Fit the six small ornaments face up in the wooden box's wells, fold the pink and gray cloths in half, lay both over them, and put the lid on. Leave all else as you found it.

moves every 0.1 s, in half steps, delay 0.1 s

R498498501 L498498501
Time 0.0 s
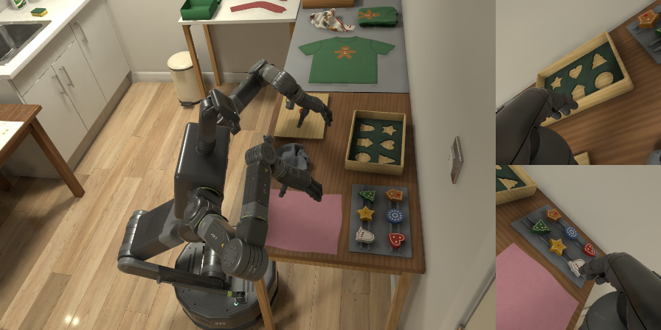C546 R506757461500600500600500495096t515488623i521606624m504606625r487607622l472604602e466729387 L527769557500600500400500504096t515512623i521394624m504394625r487393622l472396602e480751627

hold
Li501500500r500511501l500502501
R498498499 L498498499i502500500m501500500r500542494l502524507
Li502500500m502500500r502563467l506554496
Lr503551448l507561468
Lr502523457l505538455
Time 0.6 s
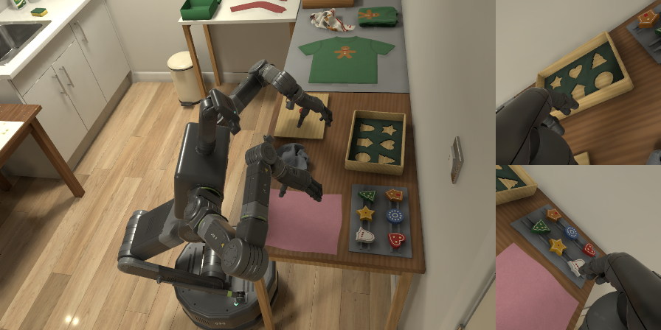C546 R506757461500600500600500495096t515488623i521606624m504606625r487607622l472604602e466729387 L527769557500600500400500504096t515512623i523395624m505394625r488438613l474423609e480751627

Ll501510466
Ll500499484
Lr500500498
Lr500499496l501500496
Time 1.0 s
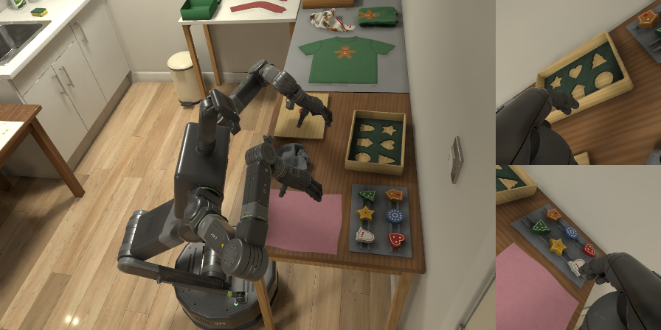C546 R506757461500600500600500495096t515488623i521606624m504606625r487607622l472604602e466729387 L527769557500600500400500504096t515512623i523394624m506394625r490461570l478461563e480751627

Ri501500500r500489501l500498501 Lr500500498
Ri502500500m501500500r500458494l502476507 Lr500500498
Ri502500500m502500500r502437467l506446496 Lr500500498
Rm502500500r503450448l507439468
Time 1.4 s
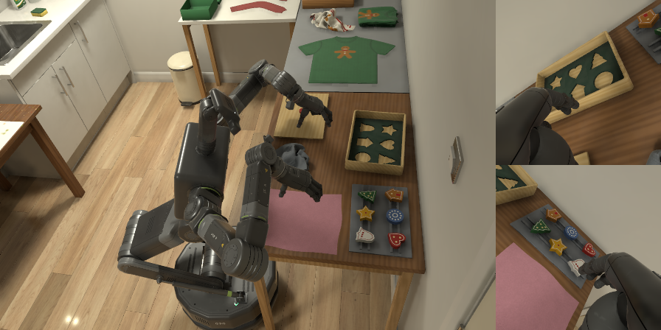C546 R506757461500600500600500495096t515488623i522605624m504606625r487590622l472597606e466729387 L527769557500600500400500504096t515512623i523394624m506394625r490460568l479461559e480751627

Rr502477457l505462455
Rl501489465
Rl500500486
Rr500500498l500501494
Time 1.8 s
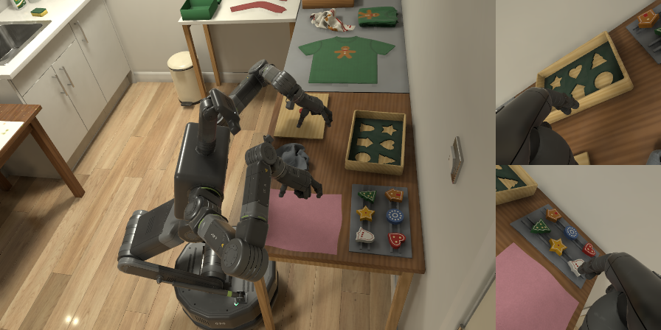C546 R506757461500600500600500495096t515488623i523606624m506606625r490539571l479538566e466729387 L527769557500600500400500504096t515512623i523394624m506394625r490460566l479461559e480751627

Rr500500498 B500501496
Rr500500498 B501503486
Rr500500498 B501507471
B502511457
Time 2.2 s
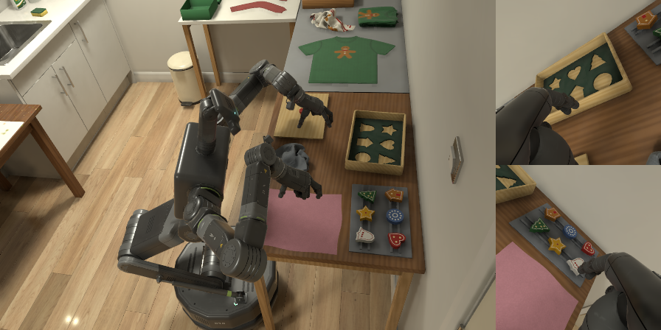C546 R505757460500600500600500494096t515488623i523606624m506606625r490539569l478539560e464729386 L528769555500600500400500506096t515512623i523394624m506394625r490460566l479461559e482751626

Rr500500498 B502513446
Rr500501499 B503515438
Rr500501499 B503517431
B504517427
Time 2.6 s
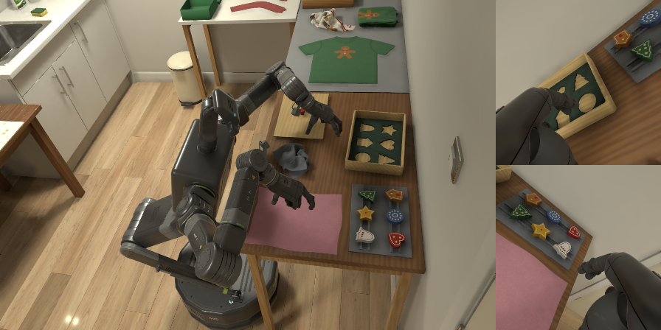C546 R498757450500600500598500478096t515488623i523606624m506606625r490540567l478539560e446729384 L536769541500600500402500521096t515512623i523394624m506394625r490460566l479461559e501751619

B504517428
B504517429
B503515436
B503513444
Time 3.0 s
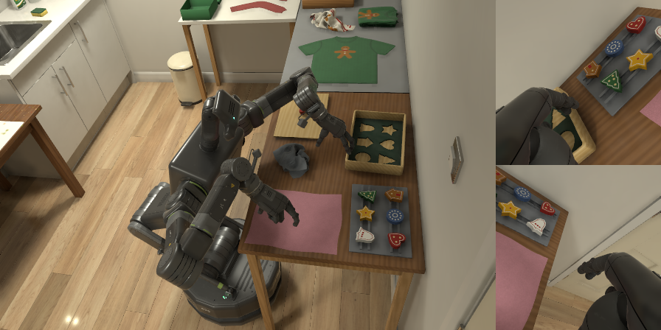C546 R486757439500600500591500458096t515488623i523606624m506606625r490540566l478539560e420729386 L542769520500600500409500542096t515512623i523394624m506394625r490460566l479461559e525751603

B502511456
B501508468
B500504482
hold
